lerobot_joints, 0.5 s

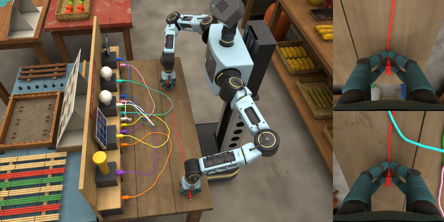R joints 61 53 -89 133 62 -86 79, 310 -141 17, 0 1 -100, 100 3 0, 0, tips 19 -6 133, 19 9 133, -19 14 131, -19 -15 132. L joints 99 111 -119 108 80 -72 -2, 284 532 17, 0 0 -100, -100 1 0, 0, tips 19 6 133, 19 -9 133, -19 -14 131, -19 14 131. Torso joints 655. Base. Camera 437 996 1229, -6 -61 -79, -99 10 0
{"right_j1.pos": 61.0, "right_j2.pos": 52.7, "right_j3.pos": -88.7, "right_j4.pos": 132.5, "right_j5.pos": 62.3, "right_j6.pos": -85.6, "right_j7.pos": 78.7, "right_grip.pos": 0, "right_thumb_x.pos": 18.7, "right_thumb_y.pos": -5.6, "right_thumb_z.pos": 133.3, "right_index_x.pos": 18.6, "right_index_y.pos": 9.2, "right_index_z.pos": 133.3, "right_middle_x.pos": -18.6, "right_middle_y.pos": 14.5, "right_middle_z.pos": 131.2, "right_ring_x.pos": -18.6, "right_ring_y.pos": -14.7, "right_ring_z.pos": 131.6, "left_j1.pos": 99.4, "left_j2.pos": 111.4, "left_j3.pos": -119.0, "left_j4.pos": 108.0, "left_j5.pos": 80.3, "left_j6.pos": -71.8, "left_j7.pos": -1.5, "left_grip.pos": 0, "left_thumb_x.pos": 18.6, "left_thumb_y.pos": 5.6, "left_thumb_z.pos": 133.1, "left_index_x.pos": 18.6, "left_index_y.pos": -8.8, "left_index_z.pos": 133.2, "left_middle_x.pos": -18.6, "left_middle_y.pos": -14.4, "left_middle_z.pos": 131.2, "left_ring_x.pos": -18.6, "left_ring_y.pos": 14.4, "left_ring_z.pos": 131.2, "t1.pos": 654.9, "forward.pos": 0.0, "left.pos": 0.0, "turn_left.pos": 0.0}

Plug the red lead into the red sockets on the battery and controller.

{"right_j1.pos": 60.9, "right_j2.pos": 52.6, "right_j3.pos": -88.8, "right_j4.pos": 132.4, "right_j5.pos": 62.1, "right_j6.pos": -85.6, "right_j7.pos": 78.8, "right_grip.pos": 0, "right_thumb_x.pos": 18.8, "right_thumb_y.pos": 32.6, "right_thumb_z.pos": 102.3, "right_index_x.pos": 18.6, "right_index_y.pos": -40.8, "right_index_z.pos": 83.5, "right_middle_x.pos": -18.6, "right_middle_y.pos": -33.8, "right_middle_z.pos": 88.0, "right_ring_x.pos": -18.6, "right_ring_y.pos": 34.3, "right_ring_z.pos": 88.0, "left_j1.pos": 99.2, "left_j2.pos": 111.4, "left_j3.pos": -119.1, "left_j4.pos": 108.4, "left_j5.pos": 79.8, "left_j6.pos": -71.6, "left_j7.pos": -1.1, "left_grip.pos": 0, "left_thumb_x.pos": 18.6, "left_thumb_y.pos": -32.3, "left_thumb_z.pos": 102.0, "left_index_x.pos": 18.6, "left_index_y.pos": 41.3, "left_index_z.pos": 81.5, "left_middle_x.pos": -18.6, "left_middle_y.pos": 34.0, "left_middle_z.pos": 88.8, "left_ring_x.pos": -18.6, "left_ring_y.pos": -33.8, "left_ring_z.pos": 88.7, "t1.pos": 654.5, "forward.pos": 0.1, "left.pos": 0.0, "turn_left.pos": 0.0}
